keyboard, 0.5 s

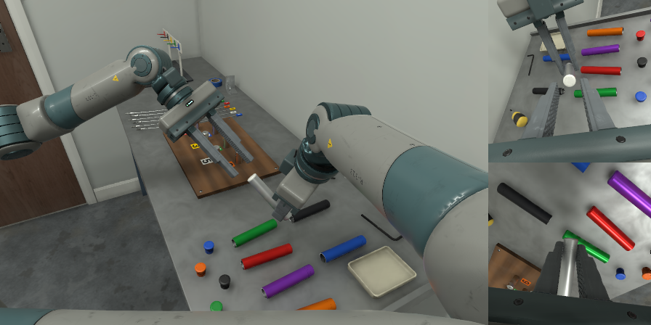R 82 447 445, -18 92 35, -60 18 -78, 21. L -6 371 495, 67 64 -37, -67 32 -67, 34. Camera 542, 0 60 80, 100 -1 0

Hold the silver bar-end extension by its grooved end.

R> x21 L> d19 f15 s12 x4
